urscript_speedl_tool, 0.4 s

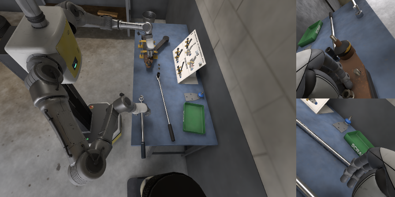R 10 879 390, 0 100 0, 97 0 25, 43, tips 14 21 134, 25 81 135, 7 80 136, -11 81 131. L 67 931 1008, 0 100 2, -31 -1 95, 15, tips 16 -37 133, 25 -69 134, 6 -68 134, -11 -43 65. Base. Camera 1025, 6 87 50, 100 -7 0

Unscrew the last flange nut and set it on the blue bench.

speedl(in_tool([-0.002, 0.001, 0.001, 0.00, 0.00, 0.00]), a=5) # right
rq_move(149) # right
set_thumb([0.000, 0.000, 0.000]) # right
set_index([0.000, 0.000, 0.000]) # right
set_middle([0.000, 0.000, 0.000]) # right
set_ring([0.000, 0.000, 0.000]) # right
speedl(in_tool([-0.004, -0.005, -0.003, 0.00, -0.01, 1.58]), a=5) # left
rq_move(195) # left
set_thumb([-0.004, 0.012, 0.002]) # left
set_index([0.000, 0.000, 0.000]) # left
set_middle([0.000, 0.000, 0.002]) # left
set_ring([0.000, 0.002, 0.016]) # left
set_base([0.000, 0.001, 0.001])
